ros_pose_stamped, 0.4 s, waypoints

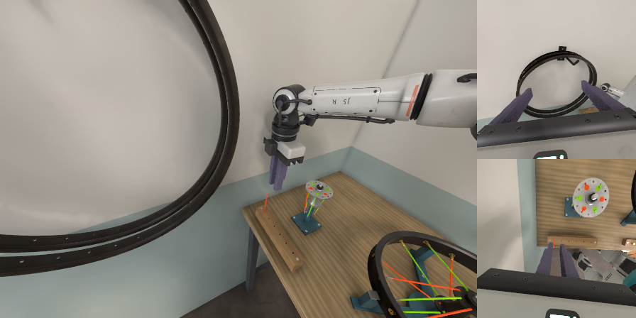R 541 -95 1039, 0 0 -100, -93 -37 0, 18. L 74 290 1564, 93 14 -34, 23 -94 26, 128. Base. Head 3 34. Camera 158 5 1392, 82 4 -57, 5 -100 0
right_pose: {position: {x: 0.5408, y: -0.0951, z: 1.0388}, orientation: {x: 0.828, y: -0.561, z: -0.001, w: 0.001}}
right_gripper: {position: 0.0181}
left_pose: {position: {x: 0.0736, y: 0.2899, z: 1.5635}, orientation: {x: 0.801, y: 0.172, z: 0.572, w: 0.038}}
left_gripper: {position: 0.1280}
base: {forward: 0.0000, left: 0.0000, turn_left: 0.000}
head: {pan: 0.049, tilt: 0.601}

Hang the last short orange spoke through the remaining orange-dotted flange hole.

right_pose: {position: {x: 0.5425, y: -0.0733, z: 1.0128}, orientation: {x: 0.853, y: -0.521, z: -0.001, w: 0.000}}
left_pose: {position: {x: 0.0735, y: 0.2894, z: 1.5637}, orientation: {x: 0.801, y: 0.172, z: 0.572, w: 0.038}}
base: {forward: -0.0001, left: 0.0000, turn_left: 0.000}
